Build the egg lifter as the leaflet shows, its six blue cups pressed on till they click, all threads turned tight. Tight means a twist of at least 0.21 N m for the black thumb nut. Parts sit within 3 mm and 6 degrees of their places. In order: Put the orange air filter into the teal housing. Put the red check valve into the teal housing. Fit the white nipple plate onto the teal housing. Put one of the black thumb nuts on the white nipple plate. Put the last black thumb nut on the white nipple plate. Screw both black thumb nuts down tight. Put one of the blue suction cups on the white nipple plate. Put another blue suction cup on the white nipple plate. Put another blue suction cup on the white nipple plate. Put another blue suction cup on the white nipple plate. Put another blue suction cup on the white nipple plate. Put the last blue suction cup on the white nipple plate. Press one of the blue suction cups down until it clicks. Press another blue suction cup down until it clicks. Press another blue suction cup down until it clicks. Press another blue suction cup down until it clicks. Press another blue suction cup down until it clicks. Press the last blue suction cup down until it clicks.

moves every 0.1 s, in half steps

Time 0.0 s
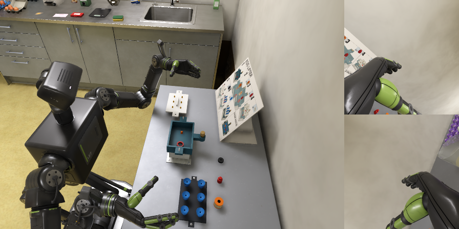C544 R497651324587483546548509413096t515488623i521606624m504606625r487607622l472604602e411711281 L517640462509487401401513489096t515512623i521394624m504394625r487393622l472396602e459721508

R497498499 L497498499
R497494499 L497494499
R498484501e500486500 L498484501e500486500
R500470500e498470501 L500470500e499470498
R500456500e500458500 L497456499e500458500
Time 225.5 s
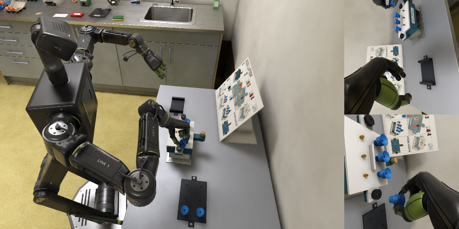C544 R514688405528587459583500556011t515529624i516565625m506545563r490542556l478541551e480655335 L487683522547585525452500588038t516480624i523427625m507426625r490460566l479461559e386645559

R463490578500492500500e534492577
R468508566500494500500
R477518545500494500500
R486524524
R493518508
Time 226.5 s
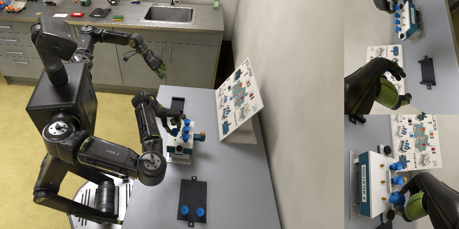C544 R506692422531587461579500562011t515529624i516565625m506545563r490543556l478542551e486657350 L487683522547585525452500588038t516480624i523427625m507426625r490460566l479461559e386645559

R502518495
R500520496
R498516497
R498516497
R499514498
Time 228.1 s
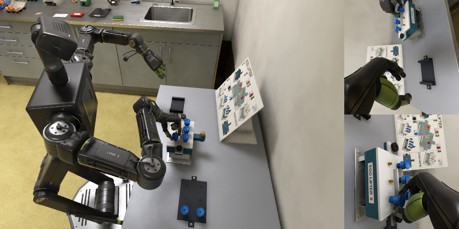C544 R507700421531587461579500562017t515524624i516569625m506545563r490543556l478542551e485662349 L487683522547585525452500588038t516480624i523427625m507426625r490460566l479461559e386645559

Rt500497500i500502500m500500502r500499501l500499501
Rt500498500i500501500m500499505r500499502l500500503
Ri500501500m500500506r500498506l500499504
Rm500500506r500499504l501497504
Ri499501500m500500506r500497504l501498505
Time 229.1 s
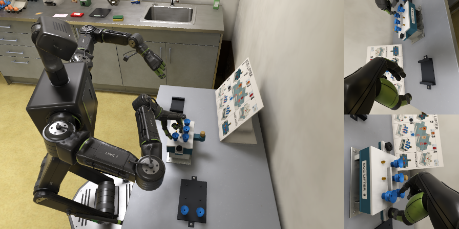C544 R507693418532586461577500563026t515519624i515575625m506544574r490540565l478539560e485659347 L487683522547585525452500588038t516480624i523427625m507426625r490460566l479461559e386645559

R507476414500492500500r500501501e463476401
R507496398500492500500
R509508397501492502500
R510516398501492502500
R509520401500490500500
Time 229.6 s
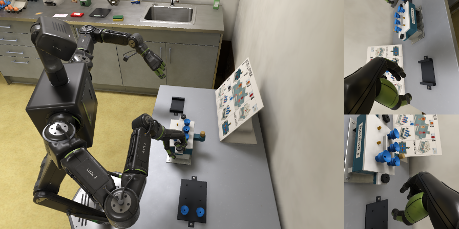C544 R510694391534587464572500569026t515518624i515575625m506544574r490540566l478539560e469656318 L487683521547585525452500588038t516480624i523427625m507426625r490460566l479461559e386645559

R508524404500490500500
R508526404500492500500
R509528401500492500500
R510532403502492499500
R507536407502490499500
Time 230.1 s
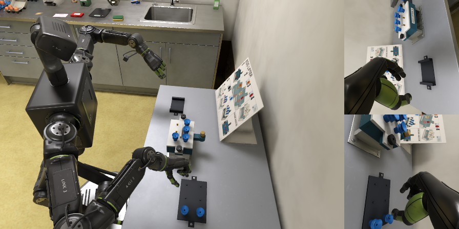C544 R513702364537587467566500575026t515518624i515576625m506544574r490540566l478539560e442653299 L487683521547585525452500588038t516480624i523427625m507426625r490460566l479461559e386645559

R507538409500490500500
R506536421500492500500
R506534437500494500500
R503528457500496500500
R501522474500498500500
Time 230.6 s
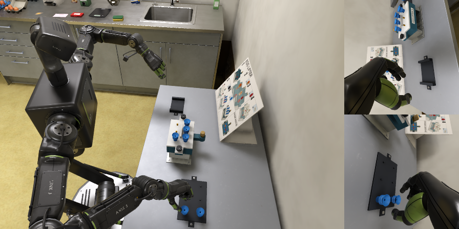C544 R515712347539587470561500579026t515518624i515576625m506544574r490540566l478539560e428649294 L487683521547585525452500588038t516480624i523427625m507426625r490460566l479461559e386645559

R500510488
hold
hold
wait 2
R499498503
hold
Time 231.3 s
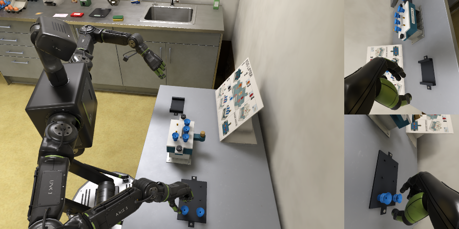C544 R515713346539587469561500579026t515518624i515576625m506544574r490540566l478539560e427649294 L487683521547585525452500588038t516480624i523427625m507426625r490460566l479461559e386645559

hold
hold
R501514502500498500500
R501530502
R500536500
R500534500t500504500i499496500
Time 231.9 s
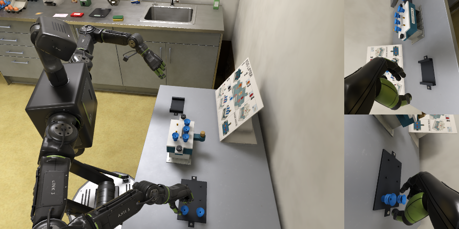C544 R515718347539587470560501580026t515518624i515576625m506544574r490540566l478539560e429650294 L487683521547585525452500588038t516480624i523427625m507426625r490460566l479461559e386645559

R498528501501500497500
R498522501t500504500i500495500
R497514499500500500500t500503500i500495500
R497508499t500503500i500495500
Rt500503500i500495500
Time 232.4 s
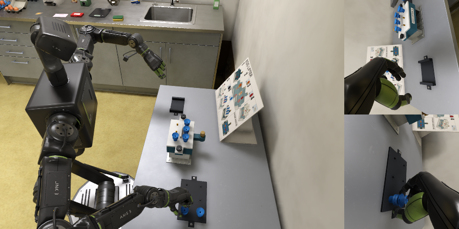C544 R515724347540587470560500580018t515524624i515569625m506544574r490540566l478539560e431652295 L487683521547585525452500588038t516480624i523427625m507426625r490460566l479461559e386645559

R500500500t500503500i500495500
Rt500503500i500495500
Rt500504500i501495500
Ri501495499l501500499
Rt501511497i502488496m500500497r500500498l501500498
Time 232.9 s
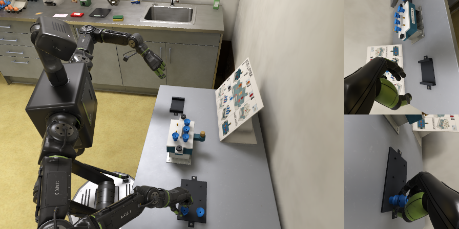C544 R515724347540587470560500580013t515526624i515564626m506544574r490540566l478539560e431652295 L487683521547585525452500588038t516480624i523427625m507426625r490460566l479461559e386645559

Rt502519494i503481493r500500497l501500497
Rt502521493i503480492m500500497r500500497
Rt502521493i503479492m500500497r500500497l501500497
R498498497t502521494m500500497r500500497
Rm500500497r500500497l500500498
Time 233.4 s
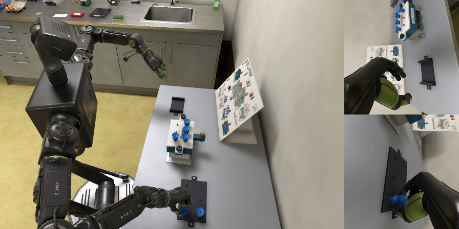C544 R515724347540587470560500580011t516527624i515563625m507544569r490540561l479539556e431652295 L487683521547585525452500588038t516480624i523427625m507426625r490460566l479461559e386645559

Rm500500497r500500497l500500498
hold
Rm500500497r500501498l500501498
R498482501
R497454504500502500500m500500497r499501498l500501498
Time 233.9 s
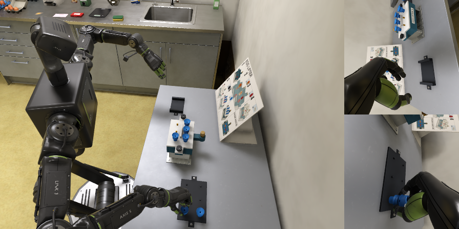C544 R516722347540587470560500580011t516527624i515563625m507544565r490541558l479540552e430651295 L487683521547585525452500588038t516480624i523427625m507426625r490460566l479461559e386645559

R496430518500504500500
R496420539500506500500
R494422558500506500500t501521493m500501499r500502499l500501499
R493432573500506500500e545502511
R492440580500508500500
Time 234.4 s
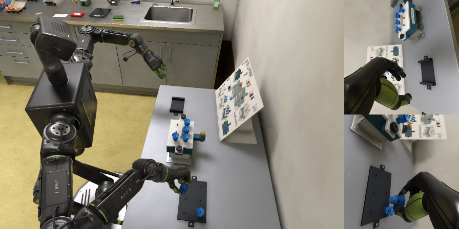C544 R514704358538587468564500577011t515527624i515563625m507545563r490542556l478541551e435650296 L487683521547585525452500588038t516480624i523427625m507426625r490460566l479461559e386645559

R494446584500508500500
R492454589500508500500
R492458592500508500500
R492462592498508501500
R490466593498506501500
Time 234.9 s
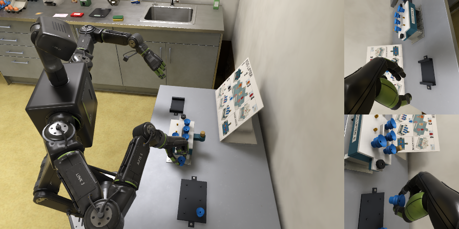C544 R512690386535587465570500571011t515527624i515563625m507545563r490543556l478542551e459653309 L487683521547585525452500588038t516480624i523427625m507426625r490460566l479461559e386644559

R488470594500506500500e590496587
R489474595499508498500e586492592
R489480595499508498500e577494601
R490486597500508500500e567498612
R490492597500506500500e555498614
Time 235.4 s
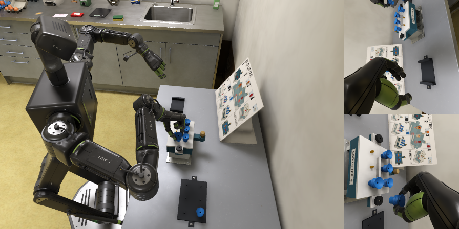C544 R510685413533586462575500566011t515527624i515563625m507545563r490543556l478542551e481652336 L487683522547585525452500588038t516480624i523427625m507426625r490460566l479461559e386644559

R489502595500506500500e543504609
R491512585502506499500e529506601
R492526571502506499500e518512582
R493528550
R495526528500502500500
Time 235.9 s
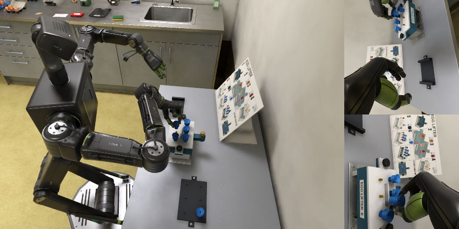C544 R508691433531586460579500562011t515527624i515563625m507545563r490543556l478542551e489654360 L487683522547585525452500588038t516480624i523427625m507426625r490460566l479461559e386645559

R497518511
hold
R499500498502500499500
hold
hold
